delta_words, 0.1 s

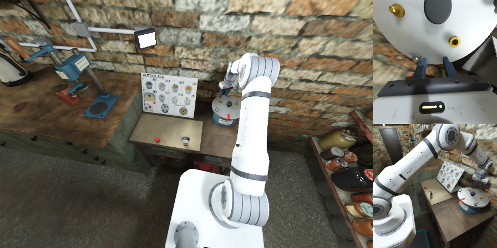R 274 628 710, -4 100 9, -93 0 -37, 41. Camera 789, 0 82 58, 100 0 0

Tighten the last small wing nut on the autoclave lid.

R right 11 down 1 away 16 ccw 2 open 1
